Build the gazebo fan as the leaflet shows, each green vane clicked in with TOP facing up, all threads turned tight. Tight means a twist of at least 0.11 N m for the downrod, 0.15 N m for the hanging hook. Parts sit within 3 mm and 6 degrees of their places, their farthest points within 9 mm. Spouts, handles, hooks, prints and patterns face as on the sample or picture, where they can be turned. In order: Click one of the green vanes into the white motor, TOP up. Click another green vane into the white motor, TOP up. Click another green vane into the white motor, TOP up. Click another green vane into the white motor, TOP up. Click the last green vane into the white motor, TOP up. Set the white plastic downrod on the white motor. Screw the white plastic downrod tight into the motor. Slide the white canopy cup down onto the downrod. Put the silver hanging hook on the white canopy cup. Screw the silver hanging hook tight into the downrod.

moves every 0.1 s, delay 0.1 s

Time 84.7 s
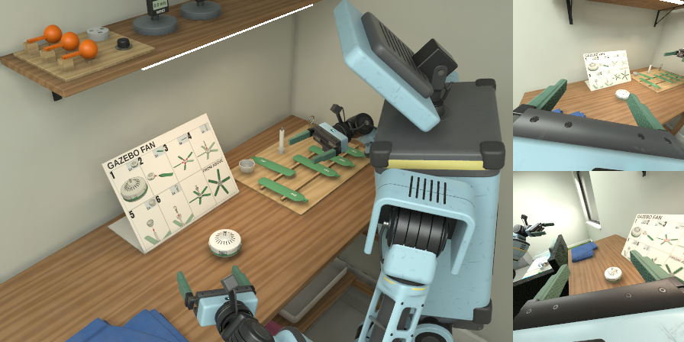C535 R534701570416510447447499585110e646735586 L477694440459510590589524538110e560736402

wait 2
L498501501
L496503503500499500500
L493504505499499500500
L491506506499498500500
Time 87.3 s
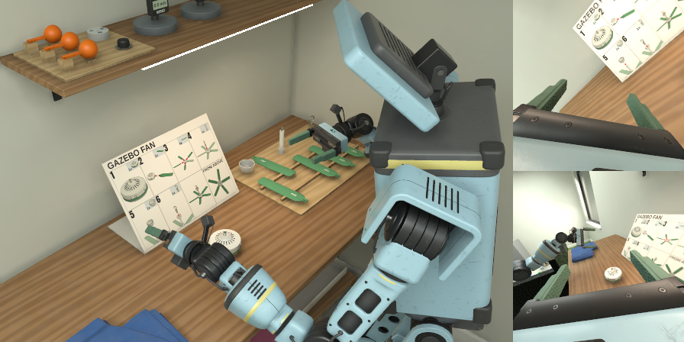C535 R534701570416510447447499585110e646735586 L442727508431527567549586516110e539735430

L512486559481509535500e486493516
L515477556480510539500e483490515
L517470552480511543500e481488512
L520463548480512548500e479486510
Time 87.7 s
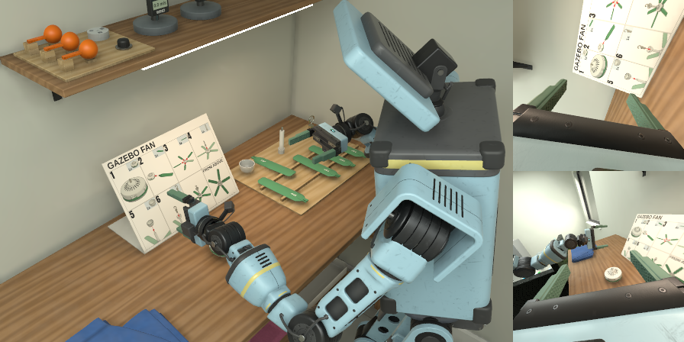C535 R534701570416510447447499585110e646735586 L447719533430509571497599484110e532731437

L524460544479512551500e479484508
L528459540479512554500e477481506
L532462537479512556500
L535471533480512556500
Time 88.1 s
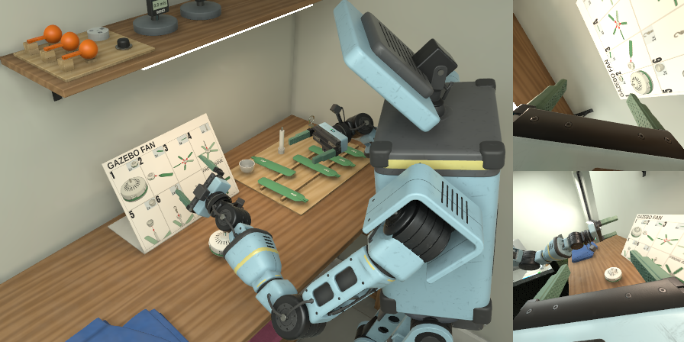C535 R534701570416510447447499585110e646735586 L458702552447484583427558464110e523724440

L538477529480512557500
L539487525480512557500
L538496521481513557500e479475501
L536507517481514555500e481476502
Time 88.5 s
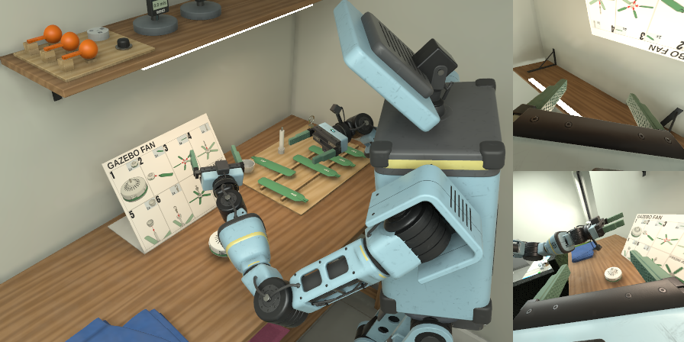C535 R534701570416510447447499585110e646735586 L474694564480480596408472474110e514714441

L532517513481514553500e483476502
L529525508481515551500e484476502
L525532503481516548500e486476502
L519538499480517544500e487478503
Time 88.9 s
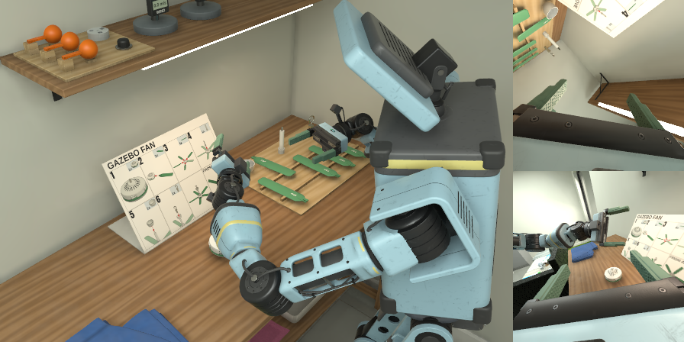C535 R534701570416510447447499585110e646735586 L488703569508505600455411508110e507704441

L514540494480517541500e489478505
L509543490479517537500e491480505
L504542486479517534500e492481507
L500543484479516531500e493484508
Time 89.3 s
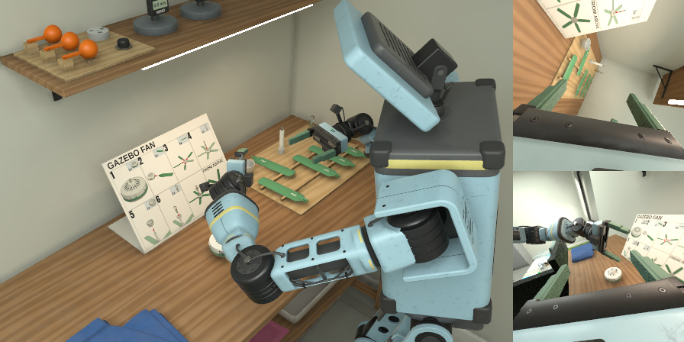C535 R534701570416510447447499585110e646735586 L493720566518543588517410540110e503695443

L496539482479515528500e494484508
L492534480480514525500e495485508
L490530478481513523500e496486508
L488526478481511521500e497488508
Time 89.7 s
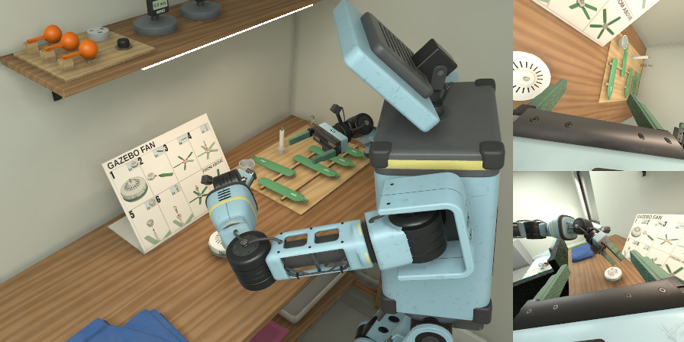C535 R534701570416510447447499585110e646735586 L491737558511573567559441555110e501689446

L486521479482509519500e498489508
L485518481484508517500e498491507
L485513482486507515500e499491506
L486511484487506513500e499493506
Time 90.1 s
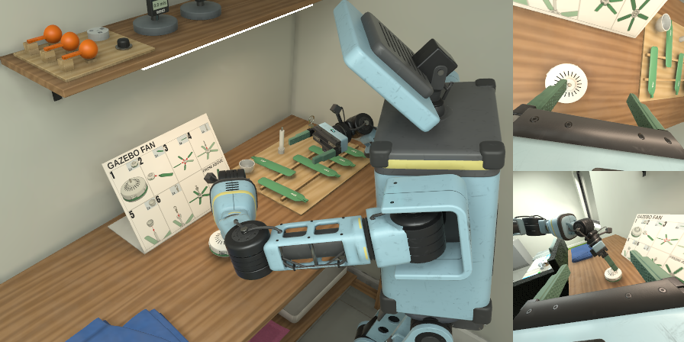C535 R534701570416510447447499585110e646735586 L485746549496589545579475556110e500685449

L487507486489504511500
L490507489491503508500
L492502492494503507500
L495501494496502505500
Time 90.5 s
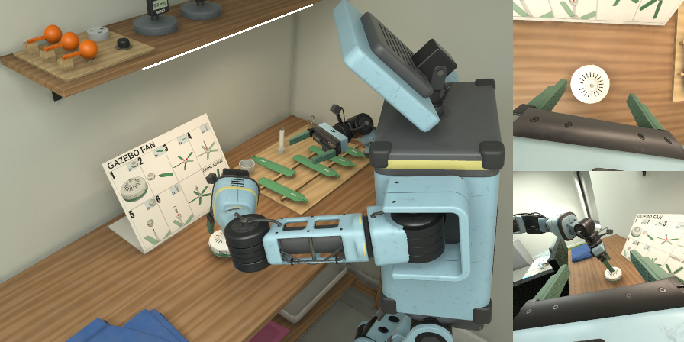C535 R534701570416510447447499585110e646735586 L479749544485594532584495554110e499683451

L497501496497501503500
L498500498
hold
hold
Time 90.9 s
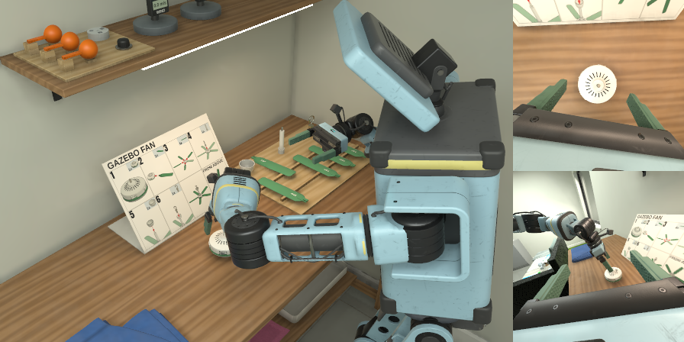C535 R534701570416510447447499585110e646735586 L478749542482594529585500553110e499682451

hold
R496505504500502498500 L500500501
R490511508500504495500
R483518513500507491500
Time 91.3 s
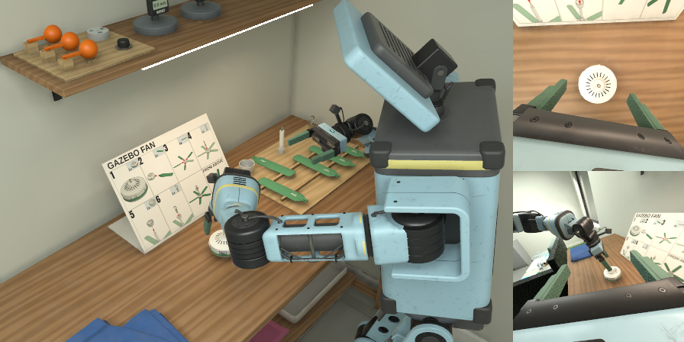C535 R532703571414513450449501586110e645735587 L478749542482594529585500553110e499682452

R478523518499509487500
R476527521499510485500 L500501500
R476528522500511485500
R478527522500512485500
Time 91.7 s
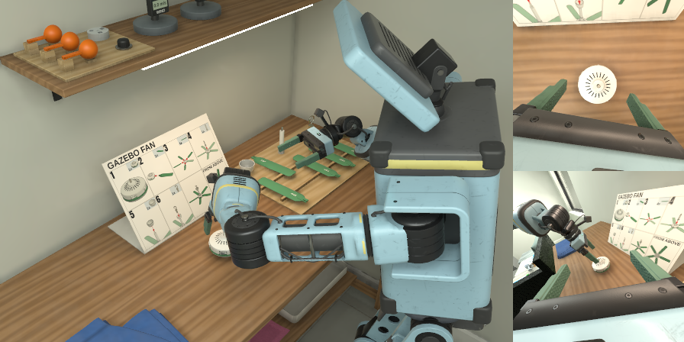C535 R522714580412530462464510593110e637736590 L478749542482594529585500553110e499682452

R481526521500512485495
R483526521500512485500e477505499
R485526521500512486496
R488524520499512486500
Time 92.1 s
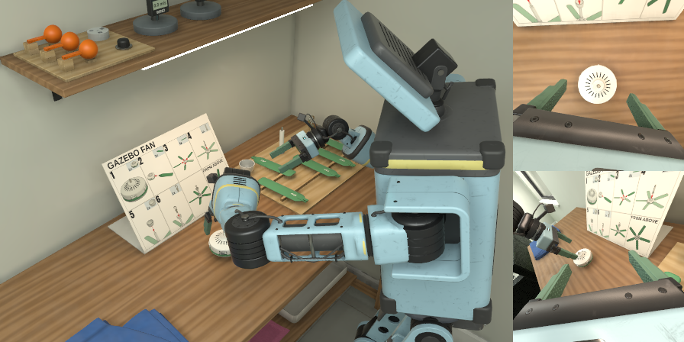C535 R514725589415548478484517597102e627738591 L478749542482594529585500553110e500682452

R490523519499513485496
R492521519500513485500
R494521519500513486495
R497521518500513486500
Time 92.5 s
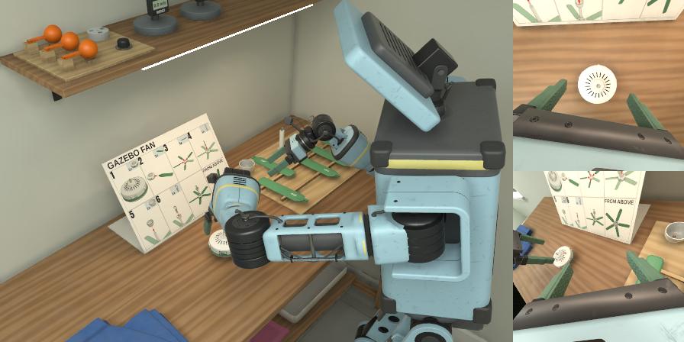C535 R511735598424565493507519598093e618738592 L478749542482594529585500553110e500682452

R499520517500513486495
R500518517500513486500
R502517517500513486493
R505516517500513487500
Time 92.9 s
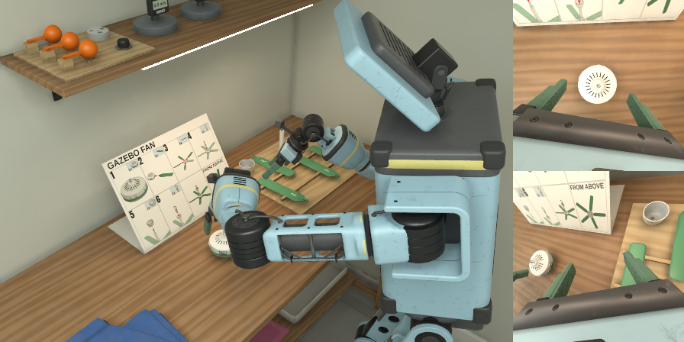C535 R511743605439579506530516594081e610738592 L478749542482594529585500553110e500682452

R507516517500513487493e490492515
R508516516500513486500e493486525
R510514516500513487494e494484527
R510512514500513488500e494485522
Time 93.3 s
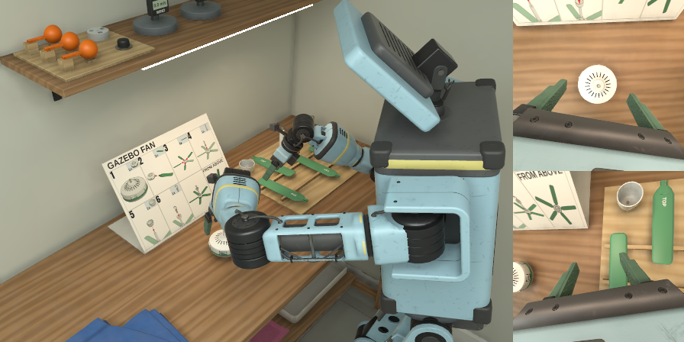C535 R514749612458589516550508586068e607733601 L478749542482594529585500553110e500682452

R511512512500512488500e493488518
R508507510501509491500e494490513
R505506506500506494500e496494508
R502502503e498496504 L500499500
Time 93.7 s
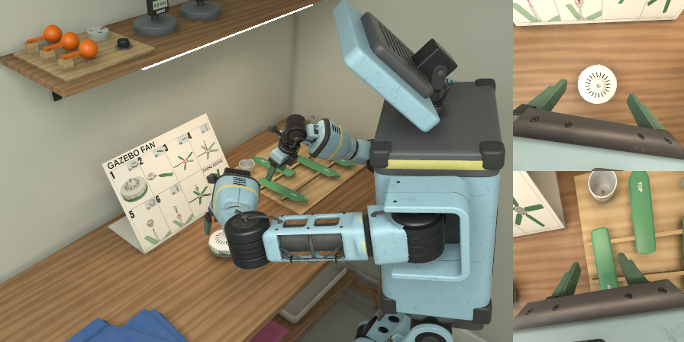C535 R517753616473594521562500578068e604729607 L478749542482594529585500553110e500682452

R501501501500501499497
hold
hold
hold
hold
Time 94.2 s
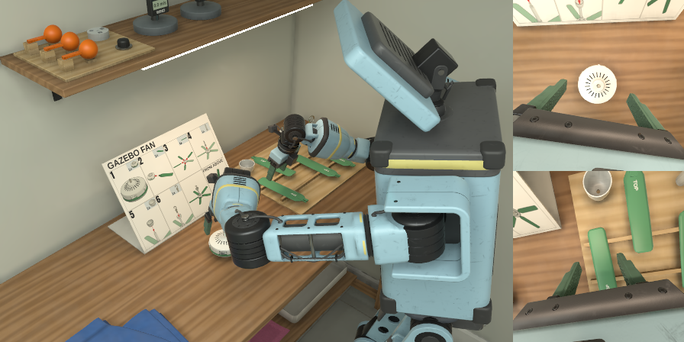C535 R517754617474594522563500578065e604728607 L478749542482594529585500553110e500682452

R500508501e505497505 L500505501
R500517502500500501495e509494510 L500512501
R501526504e511492512 L500522501
R501530504501501501500e510496508 L500528501
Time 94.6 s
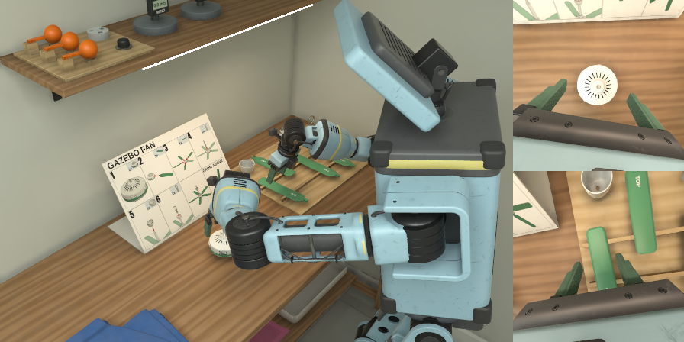C535 R517760617473594522563500578060e607726610 L478754543482594529585500553110e501685453

R500525502 L501528501
R500518500 L501526500
R499508500 L499518500
L500514500
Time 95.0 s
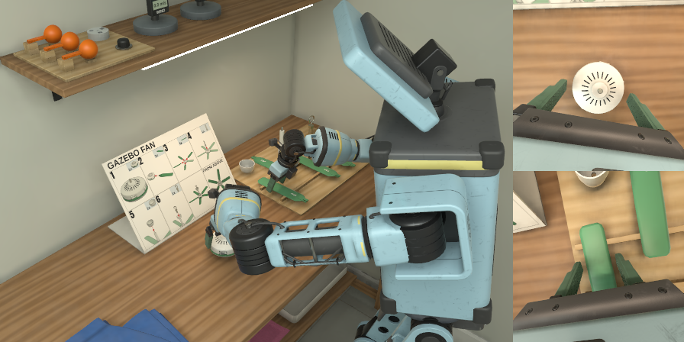C535 R517768618473594523564500577060e609727610 L478765543482594529585500553110e503691455

R500501500 L500507500
hold
hold
R500500500500500500460
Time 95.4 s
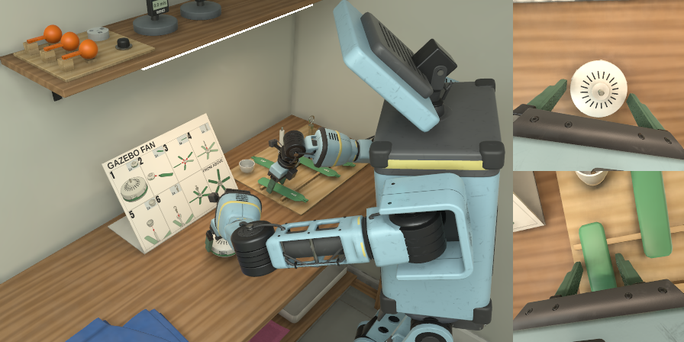C535 R517768618473594523563500577060e609727610 L478767543482594529585500553110e503691455

R500501500500500500460
R500501500500500500460
R500500500500500500460
R500500500500500500490
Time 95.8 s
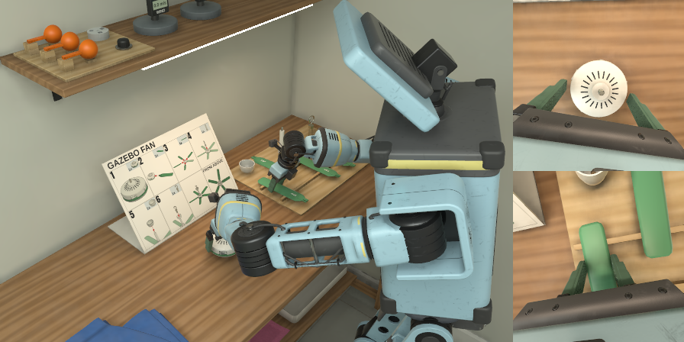C535 R517769618473594523563500577044e609727610 L478767543482594529585500553110e503691455

R500500500500500500490
R500500500500500500490
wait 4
R500493500 L501501500
R499484499 L501502500500500499460
R495475495499503501500e492490509 L500501500500500499460
R491473489499507502500e486486512 L500500500500500500460
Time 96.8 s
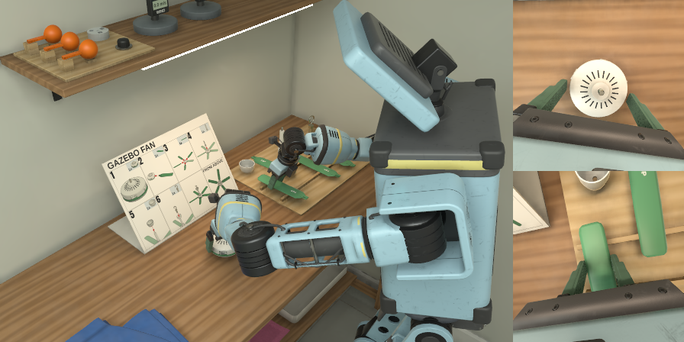C535 R517763617472593523565501576044e607725612 L478767543483594529585499553097e503692455

R484482481498512503500e479489507 L500500501500500500460
R480496475498516503500e474496499 L500500500500500500490
R478503472498517503500e471499494 L500500500500500500490
R478504473498517503500e471498492 L501499499500501500490
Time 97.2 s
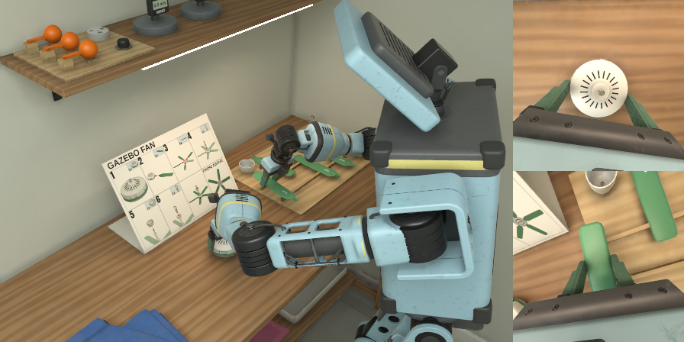C535 R509759607473593526579506561044e597722612 L479767543483594529585499553097e503692455

R477504473497517504500e471497491 L506494498500503500500
R478504472497517505500e471496490 L514489496500505500500
R479505472497517504500e471495488 L528491491501510500500
R479505473498517504500e471494487 L540495487501515500500
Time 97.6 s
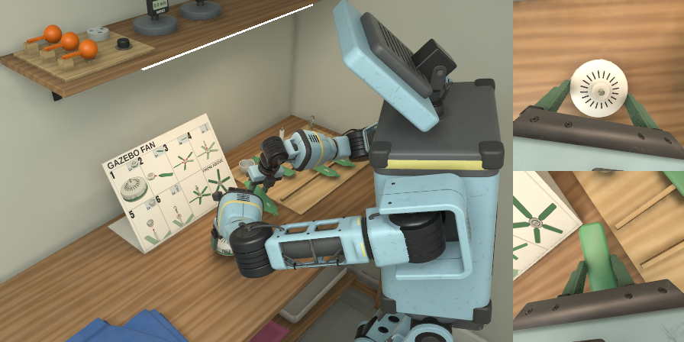C535 R499761595475593528591513538044e584720608 L485764541485594531589500545097e502690451

R481510475498515503500e474494488 L546498485500517500500
R486516479498512503500e479495491 L544501486500516500500
R492516486499507502500e487494496 L532505490500512500500
R498513492e494494501 L519508495500507499500
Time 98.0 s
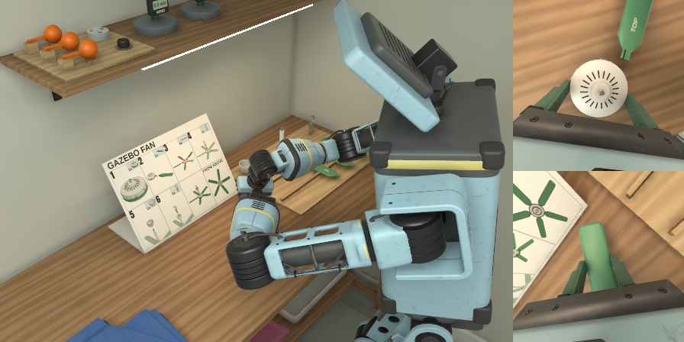C535 R493766586476592531596518521044e575718604 L502765535492594533597500524097e501690444

R500508496e498496502 L509506498
L503503499500501500500
hold
hold
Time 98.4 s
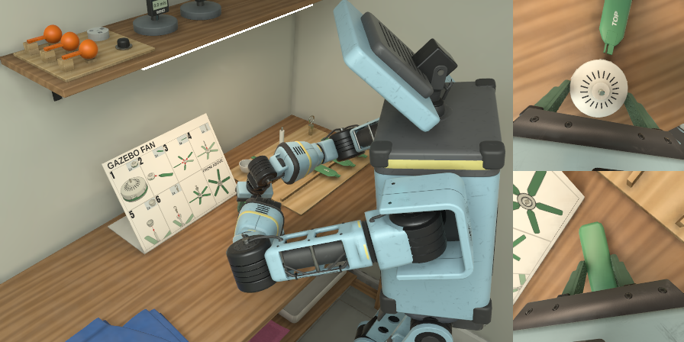C535 R493768585476592530596518521044e575717604 L505767535493594533598500521097e501691444

R501498498500501501500
R501497496501501501500e498497503
R501497495e496494504
R501499495e496494503
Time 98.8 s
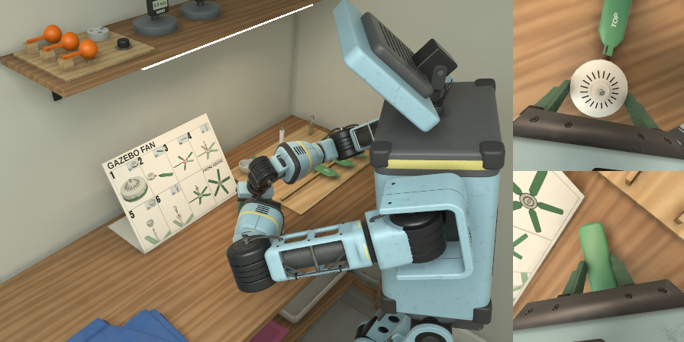C535 R493768584475592531596519521044e574716605 L505767535493594533598500522097e501692444

R501499495e497495502
R501500496e498495502
R501500496e497495503
R501500496e497496502
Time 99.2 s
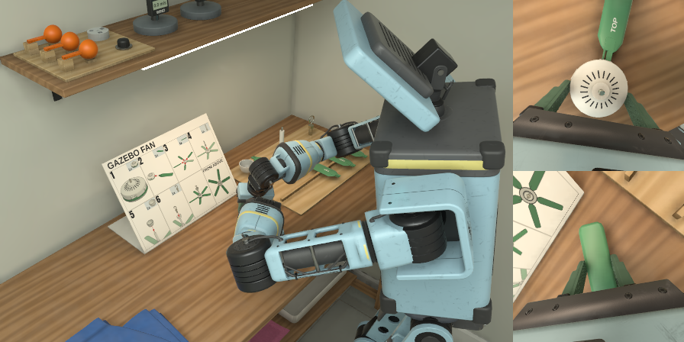C535 R494767582475592531596519521044e572713606 L504767535493594533598500522097e501691444

R502501496e499498501
hold
hold
hold
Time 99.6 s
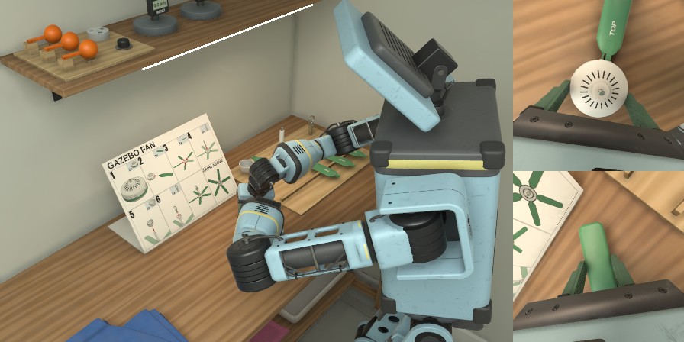C535 R494767581476592531596519520044e572713606 L505767535493594533598500521097e501691444

hold
hold
R500500496
R501500493
R502500492
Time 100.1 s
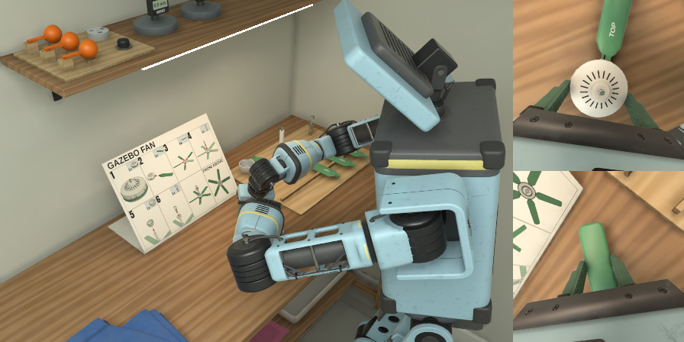C535 R494768580476592531596519521044e572713605 L505767535493594533598500522097e501691444

R502500492
R502500492
R502500491
R501500491
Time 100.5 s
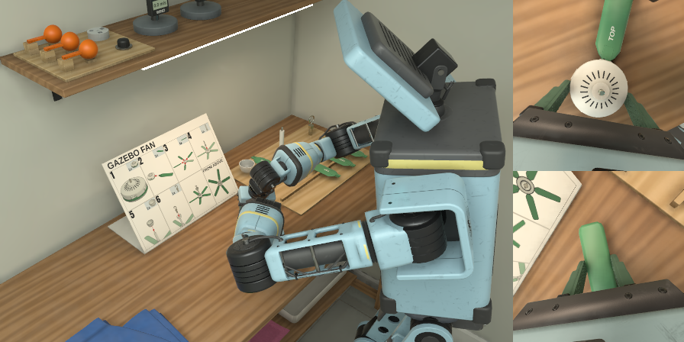C535 R495768578476591532596518520044e571714604 L505767534493594533598500522097e501691443

hold
R501500492
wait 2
R501500491
R501500489e496497500
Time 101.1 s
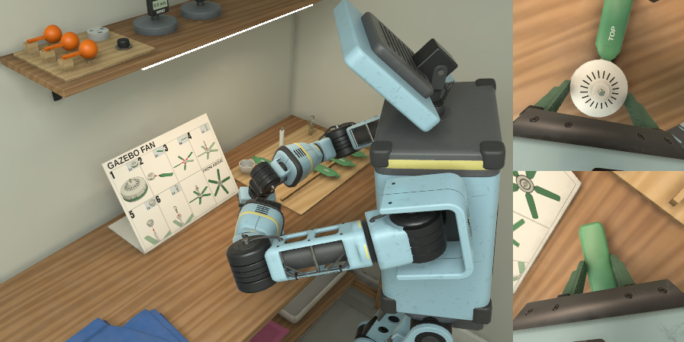C535 R495768578476591533596518520044e571714604 L505767534493594532598500522097e501691443

R502500487e495495501
R502500487e496495501
R502500487e497498499
hold
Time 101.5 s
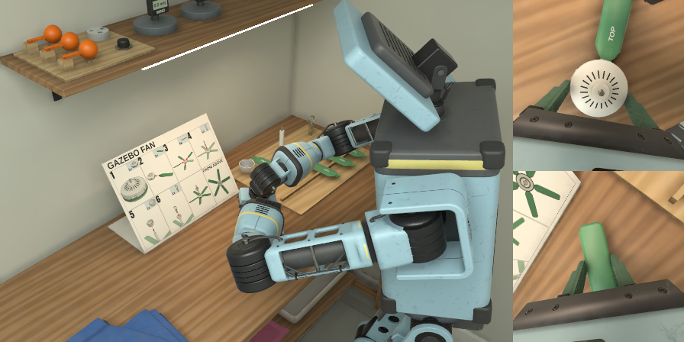C535 R495768577476591534596518520044e569712605 L505767533493595531598500521097e501691443

hold
R500500494
R499500500
R499499505
R498499507
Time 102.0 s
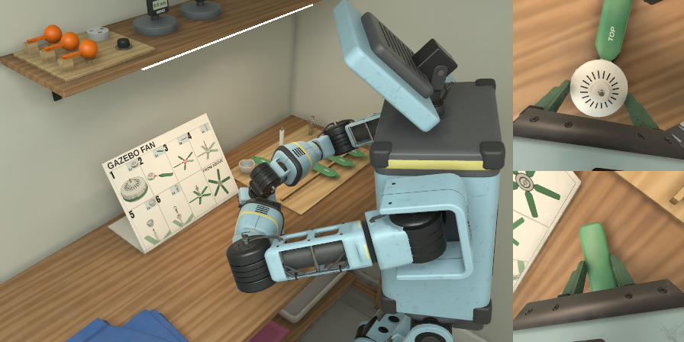C535 R495768578476591532596518520044e570711606 L505767534493594532598500521097e501691444

R499499505
hold
R500500502
hold
hold
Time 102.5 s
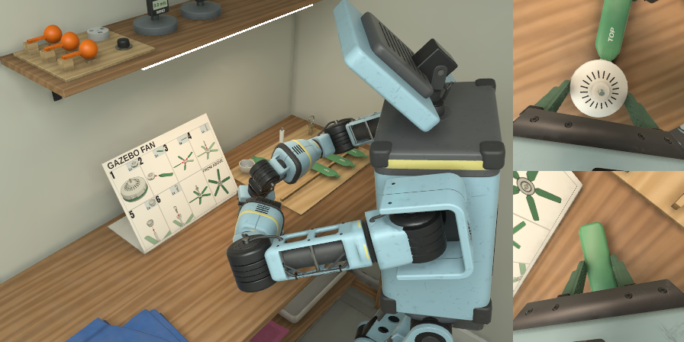C535 R494768579476592531596518521044e570711607 L504767535493594534598500522097e501691444

R500500501
R500500500500500501514 L501501499500500500513
hold
R501500500 L501500499
R501500500500500500500
hold
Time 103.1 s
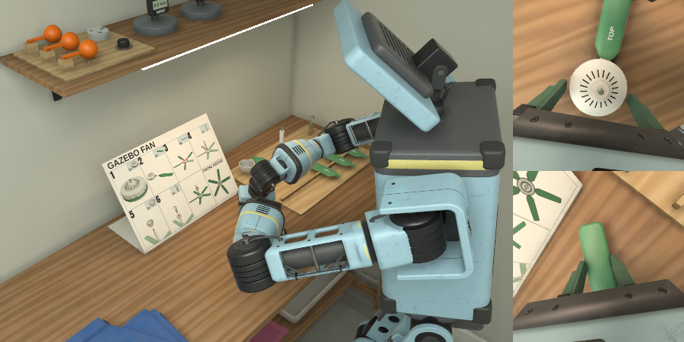C535 R495768579475592531596519520044e571711607 L505767535493594534598500522110e501691443

hold
hold
hold
R499499500
R499492500 L500497500500497500500
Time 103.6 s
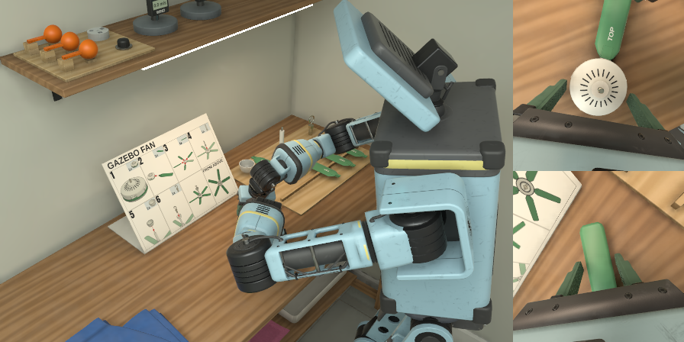C535 R495768579475592531596519520058e570711607 L505767535493594534598500522110e501691443

R501483501 L500493500500493500500
R505474507500498499500 L500492501500488500500
R511471515501496499500 L501494501500485500500
R519478527501494498500 L501497501500482500500
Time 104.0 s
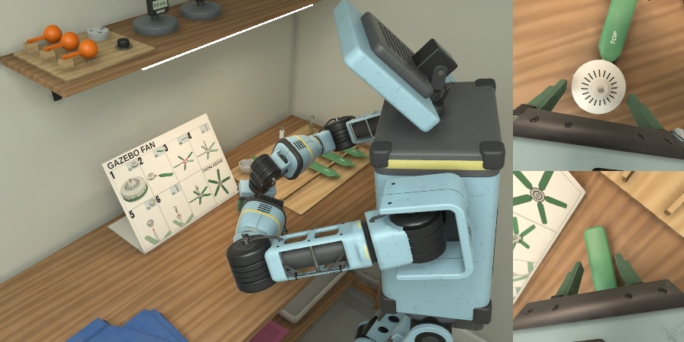C535 R496759581475592531596519522058e572707611 L505764535489594532594500534110e502692444

R527491537501492497503 L501498501500481500500
R530498542501490497500 L501499501499481500500
R531499542501490497500 L501500501499481500500
R531499541501490497500e540479529 L501499501500480500500
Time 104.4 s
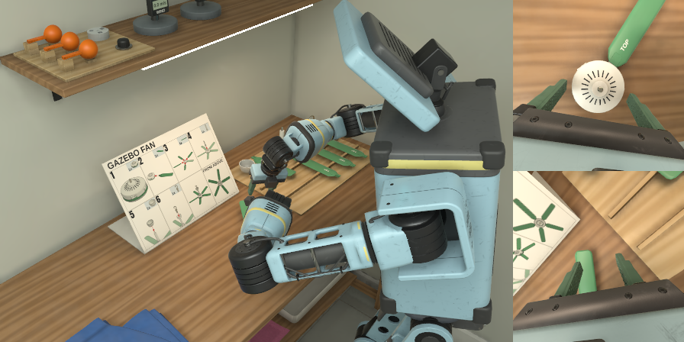C535 R507755597474592530593515535061e587701625 L505764535480594528581500559110e503695447

R531500541501490497500e540477526 L501500500500480500500
R530499542501491498500e541476522 L501500500500481500500
R530499542501491498503 L500500501500481500500
R530498542501490497500 L500500501500481500500
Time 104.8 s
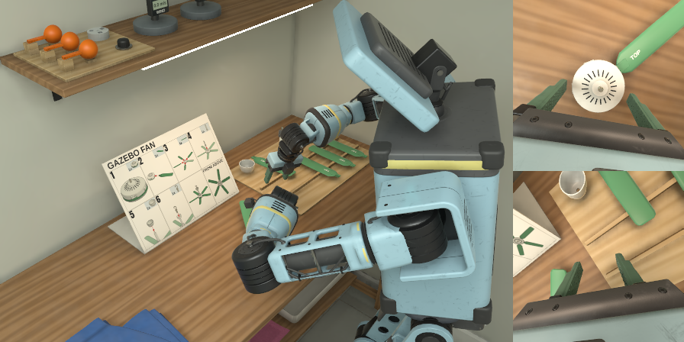C535 R520755614473592528587511548061e605691635 L505763536473594521560499580110e505698450

R531499542501490497500 L501502500499480500500
R531499542501490497500 L500500501499480501500
R531500542501490497500 L500501501500481500500
R530499541501491497500 L501503501500482500500
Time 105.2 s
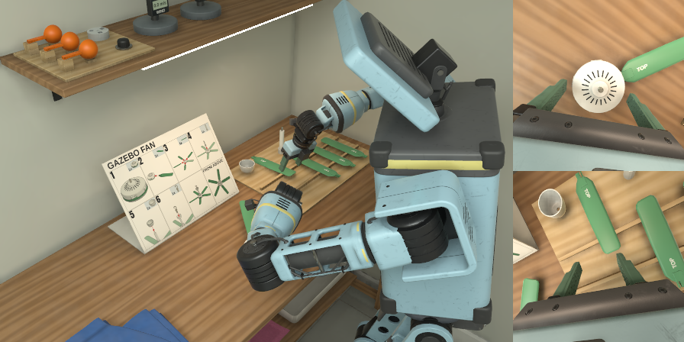C535 R533754633474593525579506561064e620680639 L506764536468594512534500594110e508702455

R530498541501491497500 L500505500500483500500
R528498538501491498500 L501506501500488500500
R526499535501492498500 L500506500500492500500e503501506
R520500526501494498500 L500504500500496500500
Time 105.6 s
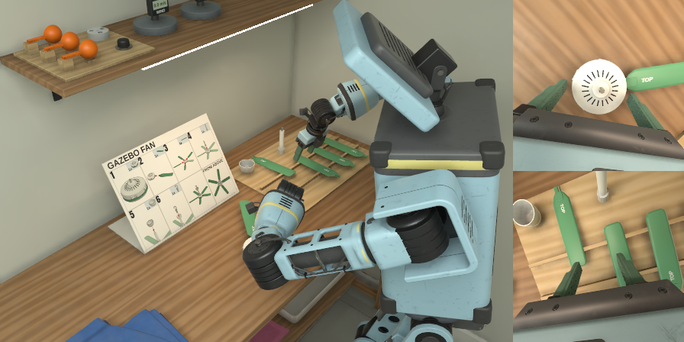C535 R546754650474594523570502571064e631670639 L506766536467594505513499599110e510704458

R512500516501496499500
R506501507
R502500503500499500500
hold
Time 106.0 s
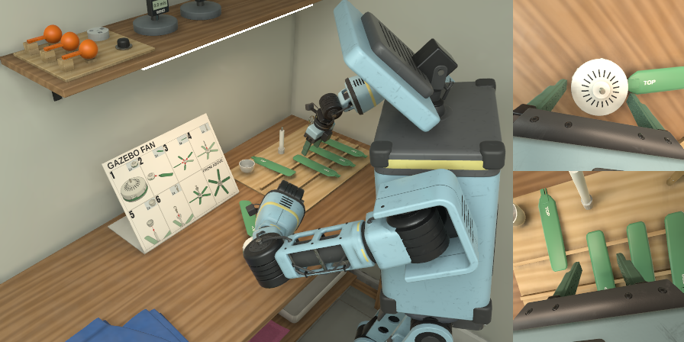C535 R550754656474594523566500575064e633668639 L506767536467594504511500599110e510704459

hold
R500507499 L499501501
R500516498500500500496 L499501502500499501500
R500526498501501500500
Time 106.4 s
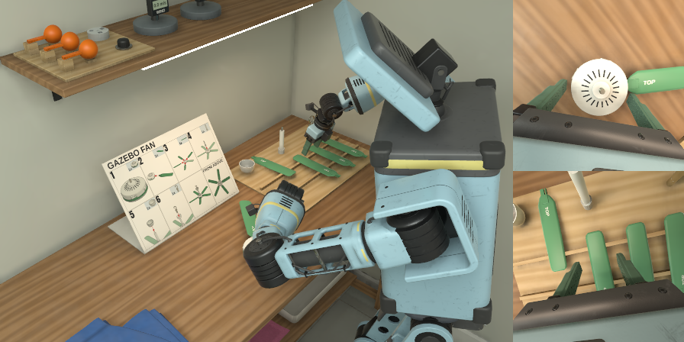C535 R550756656474594523566500575064e632670639 L505767536466594504511499599110e510704459

R500530498
R500527498 L499501500
R500518499
R500509501
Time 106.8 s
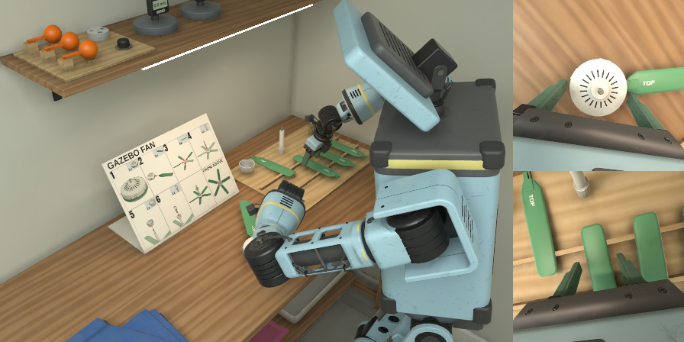C535 R550767655474594524567500575064e629675639 L505767537466594504510500599110e511704459

R500503500
hold
R500500500500500500460 L500500500500500500460
R500500500500500500460 L500500500500500500460
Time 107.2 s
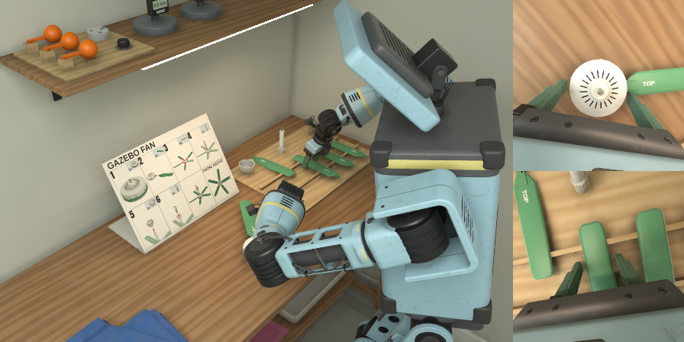C535 R550769655474594524567500575053e629676639 L505767537466594504510500599110e511704459

R500500500500500500460 L500500500500500500460
R500500500500500500490 L500500500500500500490
R500500500500500500490 L500500500500500500490
R500500500500500500490 L500500500500500500490
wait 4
R500492500 L500499500500504500500
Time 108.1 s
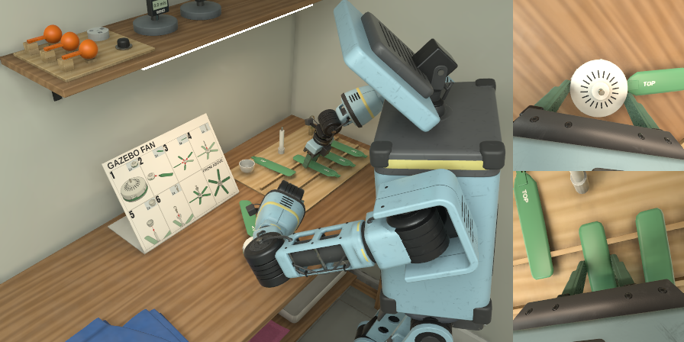C535 R550769655474594524567500575044e629676639 L505767537466594504510500599097e511704459

R498483499 L500498499500507500500
R493474493500502501500 L500498499500512500500
R487472484499504501500 L500498499500516500500
R477482473499507502500 L500499499500518500500
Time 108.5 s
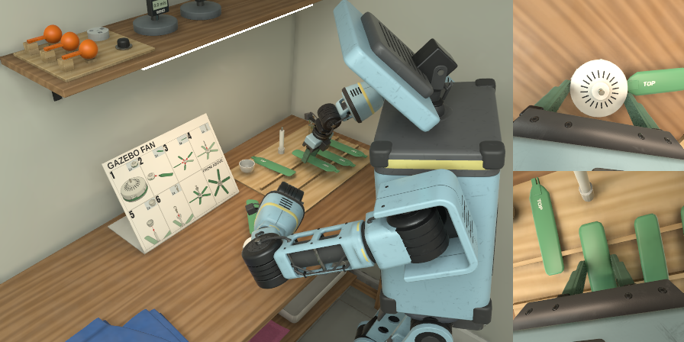C535 R548759652474593524569501573044e630672639 L505767536467594509527500596097e509702457

R468496464499509502500 L500499498500519500500
R465503460499511502500e469525499 L499499499500520500500
R465503460499511503500 L498499499500519500500
R465502460499511503500 L500499499501519500500
